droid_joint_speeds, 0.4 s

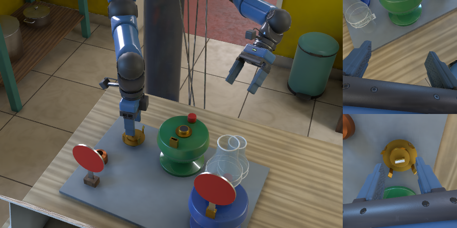R joints 8 14 86 0 -100 -69, 517 -275 88, 0 0 -100, -88 48 0, 54. L joints -2 0 107 39 -78 103, 524 64 185, 40 -63 -66, -91 -27 -30, 94. Torso joints 833. Base. Camera 1480 -463 1040, -70 22 -68, 28 96 3

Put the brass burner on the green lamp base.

[0.00, 0.00, -0.26, 0.00, 0.26, 0.00, 0.43, 0.00, 0.00, 0.00, 0.00, 0.00, 0.00, 0.00, 0.000, 0.000, 0.000, 0.000]
